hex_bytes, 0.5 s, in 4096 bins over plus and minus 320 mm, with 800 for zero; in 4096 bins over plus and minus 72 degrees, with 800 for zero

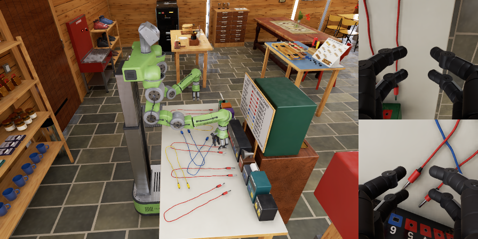R 258 1044 1154, -6 100 -4, -51 0 86, 30, tips 18 -23 147, 18 22 146, -18 22 146, -18 -23 146. L 127 1015 1783, 0 100 0, -5 0 100, 30, tips 18 23 147, 18 -23 147, -18 -23 147, -18 23 147. Base. Camera 1918, -1 57 82, 100 3 0

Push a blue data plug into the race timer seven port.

83282D8597C37F6B97C32800800800800800800800800800800800800800800800800800800C2D800800800800800800800800800800800800800800800
